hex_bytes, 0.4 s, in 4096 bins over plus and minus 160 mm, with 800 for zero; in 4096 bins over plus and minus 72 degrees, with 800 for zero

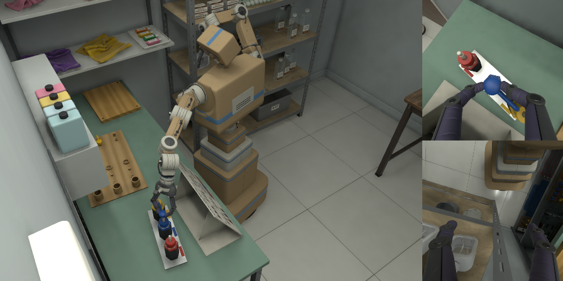R -37 1162 2005, 0 100 0, -68 0 -73, 126, tips 0 -74 146, 0 74 147. L -211 1223 877, -17 91 -38, -91 0 40, 24, tips 0 20 145, 0 -20 146. Base. Camera 1400, 0 68 73, 100 1 0

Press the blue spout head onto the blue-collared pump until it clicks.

7FF8058008008008000008008008008008008007E7801836800800800EE4800800800800800800800800800
